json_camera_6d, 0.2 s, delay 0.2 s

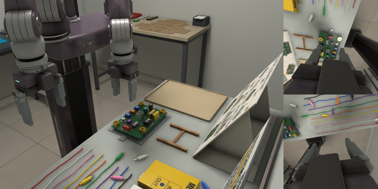R -256 42 668, 2 86 50, -57 43 -71, 94. L -60 -1 872, 2 87 49, -82 -27 51, 60. Base. Camera 606, -2 -87 -50
{"right": {"position": [-0.256, 0.042, 0.668], "rotation": [0.824, 0.267, -0.499, -0.565, 0.426, -0.706], "gripper": 0.094}, "left": {"position": [-0.060, -0.001, 0.872], "rotation": [-0.575, 0.409, -0.709, -0.818, -0.267, 0.509], "gripper": 0.060}, "base": [0.000, 0.000, 0.000]}

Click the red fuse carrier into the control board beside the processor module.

{"right": {"position": [-0.256, 0.042, 0.668], "rotation": [0.824, 0.267, -0.499, -0.565, 0.425, -0.707], "gripper": 0.094}, "left": {"position": [-0.060, -0.004, 0.870], "rotation": [-0.575, 0.413, -0.707, -0.818, -0.271, 0.507], "gripper": 0.060}, "base": [0.000, 0.000, 0.000]}
